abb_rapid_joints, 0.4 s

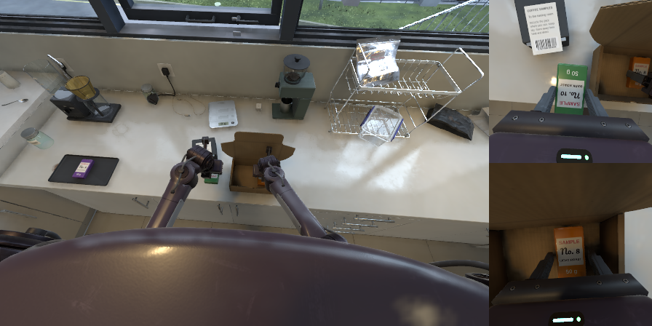R joints 12 -4 -27 61 9 -60 18, 515 -58 31, 26 0 -97, 1 -100 0, 67. L joints -6 7 -11 101 -14 -78 26, 461 173 143, 26 0 -97, 0 -100 0, 57. Torso joints 945. Base. Camera 122 6 839, 49 4 -87, 8 -100 0
T_ROB_R: MoveAbsJ [12.1,-3.7,-26.9,60.8,9.3,-59.5,18.2], vmax, fine, tool0;
T_ROB_R: g_MoveTo 67.2;
T_ROB_L: MoveAbsJ [-6.4,7.5,-10.7,101.1,-13.8,-78.5,26.5], vmax, fine, tool0;
T_ROB_L: g_MoveTo 57.2;
Set_torso [945.0];
Set_base [0.0,0.0,0.0];

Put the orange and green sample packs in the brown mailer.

T_ROB_R: MoveAbsJ [7.9,0.7,-27.7,78.2,6.1,-71.5,12.8], vmax, fine, tool0;
T_ROB_L: g_MoveTo 53.0;
Set_base [0.0,0.1,0.0];
